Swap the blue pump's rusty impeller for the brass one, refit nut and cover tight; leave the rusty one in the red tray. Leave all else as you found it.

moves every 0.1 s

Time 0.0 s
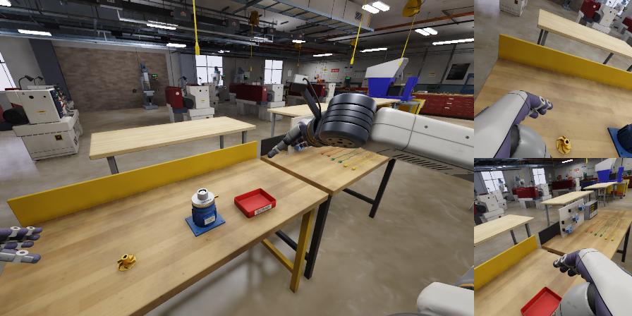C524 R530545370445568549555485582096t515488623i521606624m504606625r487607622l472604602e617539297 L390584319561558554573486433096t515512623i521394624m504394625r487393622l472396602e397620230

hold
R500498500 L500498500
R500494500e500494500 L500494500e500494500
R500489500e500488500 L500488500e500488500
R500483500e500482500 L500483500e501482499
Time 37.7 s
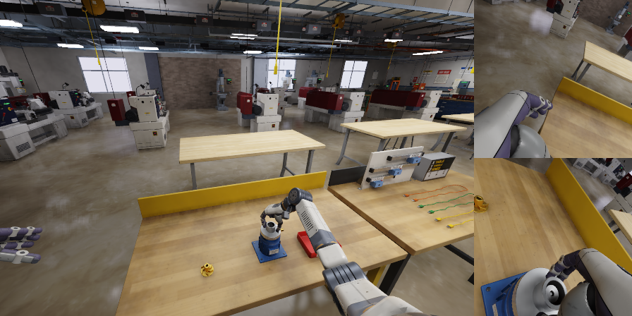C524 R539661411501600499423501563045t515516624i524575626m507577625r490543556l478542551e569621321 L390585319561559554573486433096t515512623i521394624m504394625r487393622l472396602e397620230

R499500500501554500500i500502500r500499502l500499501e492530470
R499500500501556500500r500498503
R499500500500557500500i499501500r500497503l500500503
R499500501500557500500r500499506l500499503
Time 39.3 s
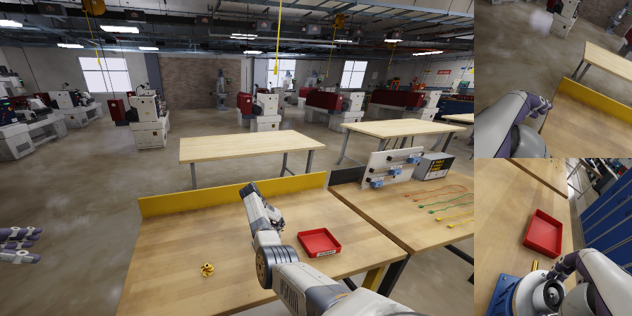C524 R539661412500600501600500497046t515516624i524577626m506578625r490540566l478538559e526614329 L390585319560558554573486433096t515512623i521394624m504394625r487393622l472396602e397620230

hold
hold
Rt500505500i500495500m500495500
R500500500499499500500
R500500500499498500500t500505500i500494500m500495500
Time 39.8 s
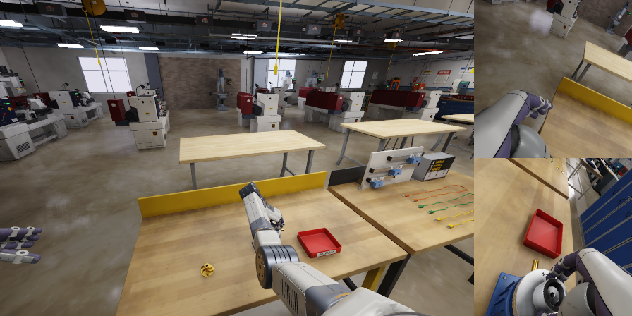C524 R539661411500600500600500498040t515518624i524573626m506573625r490540566l478538559e526614329 L390585319561558554573486433096t515512623i521394624m504394625r487393622l472396602e397620230

R500500500500495500500t500499500i500494500m500495500
R500500500500489500500t500501500i500499500m500499500
R500500500500481500500t501509499i500496499m500497499r500500499l501501500
R500500501500469500500t501519497i499493498m500494498r500500497l501501498
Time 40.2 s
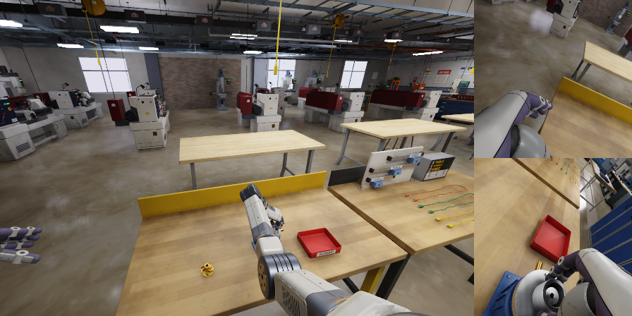C524 R539661412500600499599500516038t516519625i524572626m506572625r490540565l479539559e527618326 L390585319561558554573486433096t515512623i521394624m504394625r487393622l472396602e397620230

R500501500500460500500t501524494i499489497m500491496
R500500500500451500500m500491497r500500497l501500497
R501500500500447501500t501523494i499487497m500489497r500500497e538529471
R501500500501444500500l500500498
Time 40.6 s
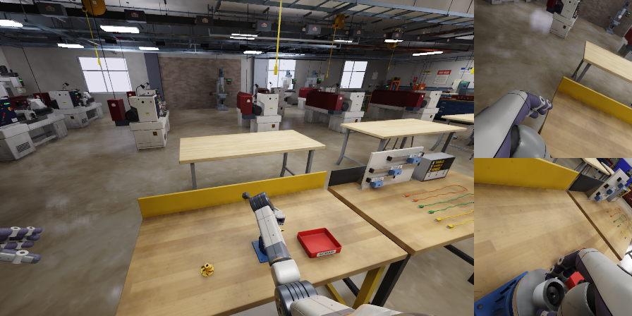C524 R539661412500600499573501568036t516521624i524572625m506571625r490540562l479539556e538631315 L390585319561558554573486433096t515512623i521394624m504394625r487393622l472396602e398620230

R501500500501444500500t500522495r500500497l500500498
R500500500500443500500
R501500500499443501500r500501497l500501498
R501500500500443501500
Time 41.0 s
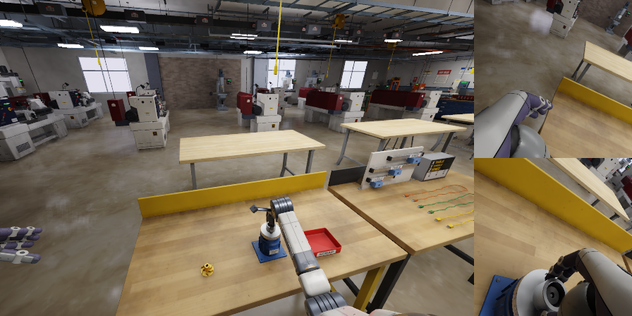C524 R538661412501600500495501600036t516520624i525571625m506571625r490540559l479540553e556634310 L390585319561558554573486433096t515512623i521394624m504394625r487393622l472396602e397620230

R501500500500444501500
R501500500500444501500r500501498l500501498
R501500500499445501500
R501500500499444501500
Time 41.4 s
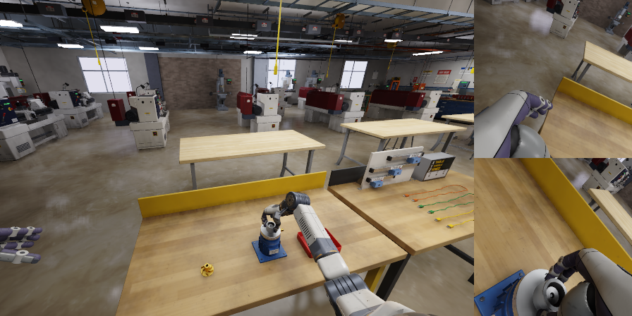C524 R538660411501600500427501568036t516520624i525571625m506571625r490541557l478541551e569625316 L390584319561558554573486433096t515512623i521394624m504394625r487393622l472396602e397620230

R501500500499446501500r499501499l500501499
R502500500500457501500
R502500500500472501500
R501500500499486501500
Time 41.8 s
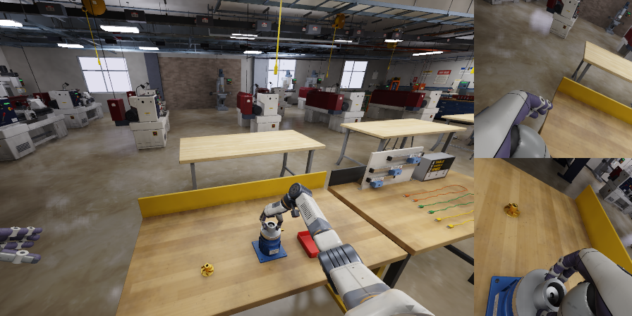C524 R539660411500600501402500522036t516520624i525571625m506571625r490542556l478542551e567613328 L390585319561558554573486433096t515512623i521394624m504394625r487393622l472396602e398620230

hold
R501500501499499500500
hold
R501500500
